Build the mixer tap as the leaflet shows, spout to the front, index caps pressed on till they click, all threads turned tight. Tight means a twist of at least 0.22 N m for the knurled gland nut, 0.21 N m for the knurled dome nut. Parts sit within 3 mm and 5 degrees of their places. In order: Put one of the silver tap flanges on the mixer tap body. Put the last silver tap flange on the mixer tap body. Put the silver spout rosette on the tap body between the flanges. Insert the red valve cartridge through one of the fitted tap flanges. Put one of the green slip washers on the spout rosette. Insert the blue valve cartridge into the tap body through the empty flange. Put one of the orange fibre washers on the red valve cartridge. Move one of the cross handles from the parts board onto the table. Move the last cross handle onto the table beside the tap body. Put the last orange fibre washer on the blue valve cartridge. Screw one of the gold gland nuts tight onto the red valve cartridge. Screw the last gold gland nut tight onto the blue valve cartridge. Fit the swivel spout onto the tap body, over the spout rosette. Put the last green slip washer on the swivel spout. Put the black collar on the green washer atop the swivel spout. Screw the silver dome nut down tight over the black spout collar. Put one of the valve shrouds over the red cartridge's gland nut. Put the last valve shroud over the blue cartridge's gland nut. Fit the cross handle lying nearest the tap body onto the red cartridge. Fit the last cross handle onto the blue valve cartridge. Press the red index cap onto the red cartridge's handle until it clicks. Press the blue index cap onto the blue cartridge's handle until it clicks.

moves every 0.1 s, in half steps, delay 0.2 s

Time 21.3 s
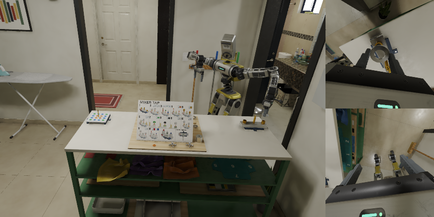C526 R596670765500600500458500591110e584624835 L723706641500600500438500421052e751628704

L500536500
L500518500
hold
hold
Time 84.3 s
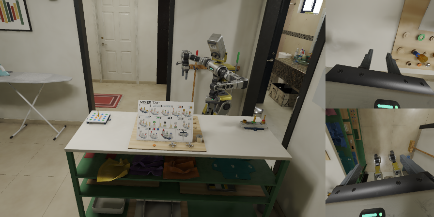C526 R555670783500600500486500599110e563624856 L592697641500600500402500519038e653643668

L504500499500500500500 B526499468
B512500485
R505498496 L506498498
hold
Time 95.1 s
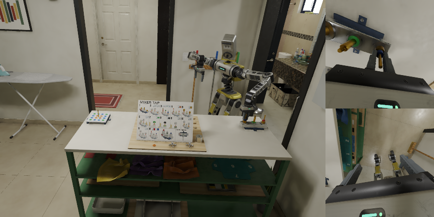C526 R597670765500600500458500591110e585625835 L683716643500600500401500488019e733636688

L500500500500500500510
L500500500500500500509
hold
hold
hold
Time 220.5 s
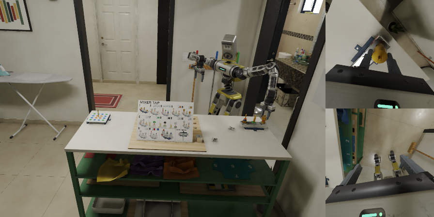C526 R597670764500600500458500591110e585625834 L723712642500600500549500413040e743618699

hold
hold
L500498500500524500500
L500498500500554500500
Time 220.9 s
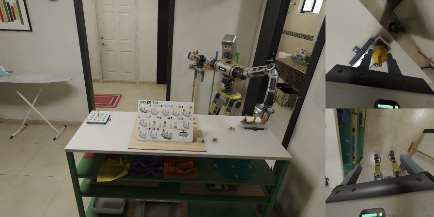C526 R597670764500600500458500591110e585625834 L723715642500600500547500412040e742619698

L500498500500580500500
L500498500500596500500
L500498500500604500500
L500498500500608500500
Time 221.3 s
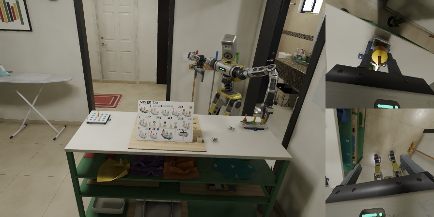C526 R597670764500600500458500591110e585625834 L723715642500600500496500400040e745622699

L501498502500608500500
L501498502500608500500
L501498502500608500500
L500498500500608500500
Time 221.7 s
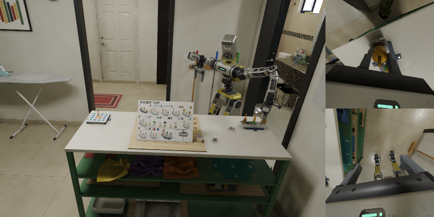C526 R597670764500600500458500591110e585625834 L723715642500600500419500442040e748625700

L500498500500608500500
L501498502500608500500
L501498502500608500500
L501498502500608500500
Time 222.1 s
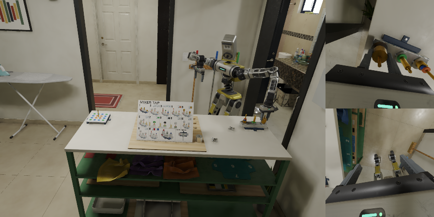C526 R597670764500600500458500591110e585625834 L723715642500600500400500509040e750628701

L500498500500608500500
L500498500500608500500
L500498500500608500500
L500498500500608500500
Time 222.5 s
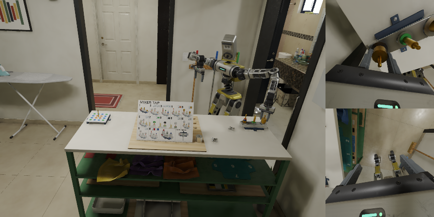C526 R597670764500600500458500591110e585625834 L723715642500600500438500579040e751630701

L500498500500608500500
L500498500500608500500
L500498500500608500500
L500498500500608500500
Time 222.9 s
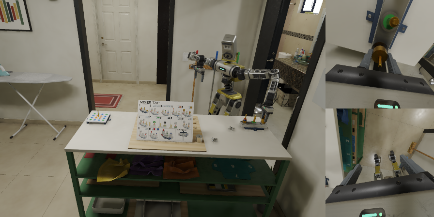C526 R597670764500600500458500591110e585625834 L723715642500600500525500597040e752632702

L500498500500608500500
L500498500500602500500
L500498500500578500500
L500498500500552500500
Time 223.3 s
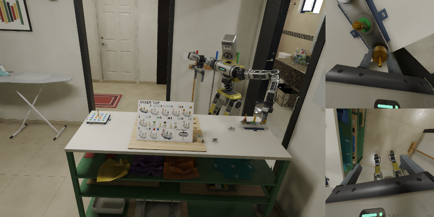C526 R597670764500600500458500591110e585625834 L723715642500600500581500559040e753634702

L500498500500538500500
L500498500500536500500
L500498500500536500500
L500498500500536500500
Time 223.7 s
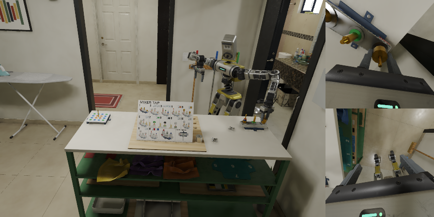C526 R597670764500600500458500591110e585625834 L723715642500600500597500525040e753635702

L500498500500544500500
L500498500500550500500
L500498500500534500500
hold
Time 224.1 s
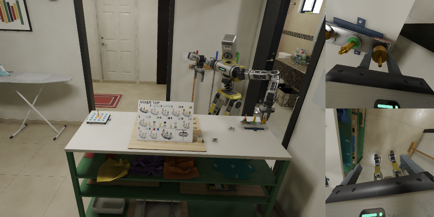C526 R597670764500600500458500591110e585625834 L723715642500600500600500496040e754635702

hold
L500500500500500500510
hold
L500500500500496500500
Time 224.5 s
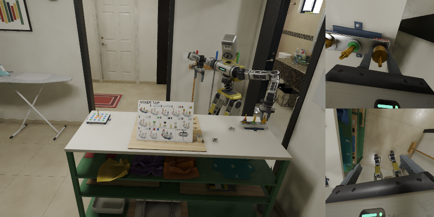C526 R597670764500600500458500591110e585625834 L723715642500600500600500491050e754636702

L500500500500474500500
L500500500500446500500
L501500502500416500500
L501500502500396500500e500498500
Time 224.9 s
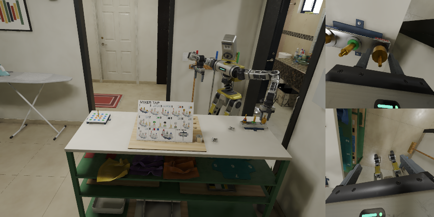C526 R597670764500600500458500591110e585625834 L723715642500600500598500519050e753635702

L500500500500388500500
L500500500500386500500
L500500500500384500500
L500500500500384500500
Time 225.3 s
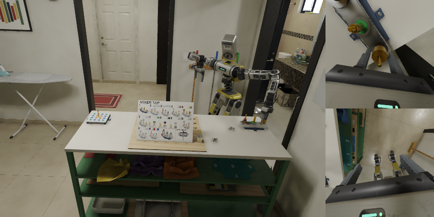C526 R597670764500600500458500591110e585625834 L723715642500600500551500586050e753634702

L500500500500384500500
L500500500500386500500
L500500500500386500500
L498500501500384500500
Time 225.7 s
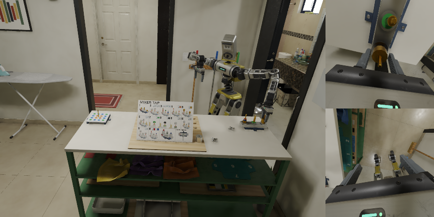C526 R597670764500600500458500591110e585625834 L723715642500600500468500595050e752631701

L500500500500384500500
L500500500500386500500
L500500500500386500500
L500500500500384500500
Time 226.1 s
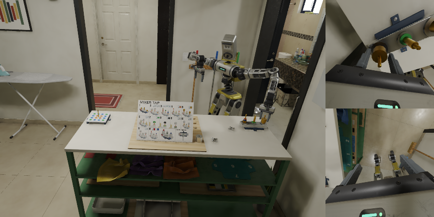C526 R597670764500600500458500591110e585625834 L723715642500600500407500537050e750629701

L500498500500384500500
L500500500500386500500
L500500500500386500500
L500500500500384500500
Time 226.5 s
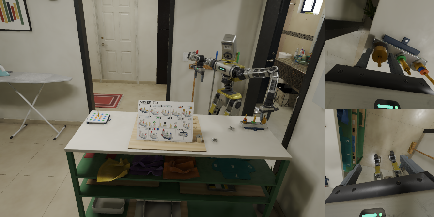C526 R597670764500600500458500591110e585625834 L723715642500600500407500463050e748626700

L500500500500384500500
L500500500500386500500
L500500500498386501500e492490499
L500500500500388500500
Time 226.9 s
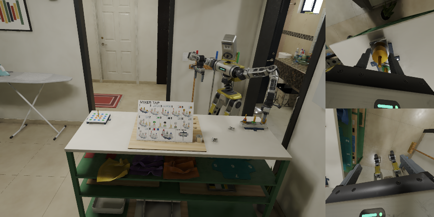C526 R597670764500600500458500591110e585625834 L723715642500600500479500402050e745623699

L500500500500406500500
L500500500499430498500
L500500500500462500500
hold
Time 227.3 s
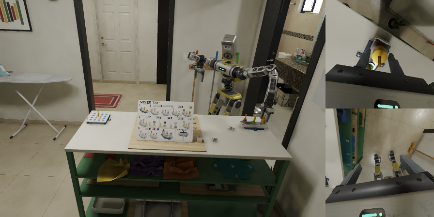C526 R597670764500600500458500591110e585625834 L723715642500600500537500407050e743620698

L500500500
hold
L500500500500500500482
hold
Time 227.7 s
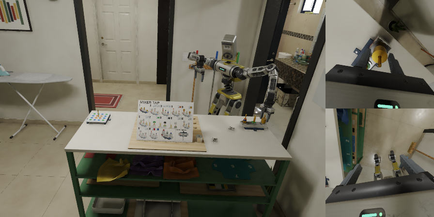C526 R597670764500600500458500591110e585626834 L723715642500600500542500409048e743620698

hold
hold
L500500500500504500500
L500500500500528500490
L500500500500554500500
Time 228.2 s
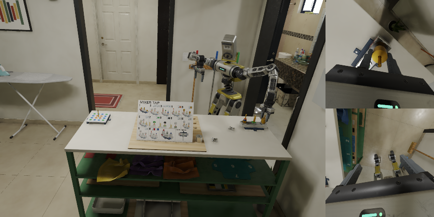C526 R597670764500600500458500591110e585626834 L723715642500600500541500409040e743620698

L500500500500582500500
L500500500500604500500
L500500500500614500500
L500500500500614500500
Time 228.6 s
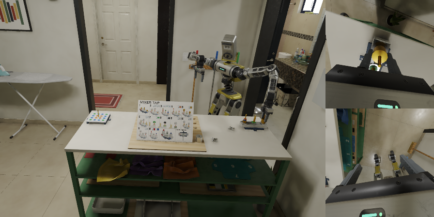C526 R597670764500600500458500591110e585626834 L723715642500600500484500401040e745623699

L500500500500614500500
L500500500500616500500
L500500500500616500500
L500500500500616500500
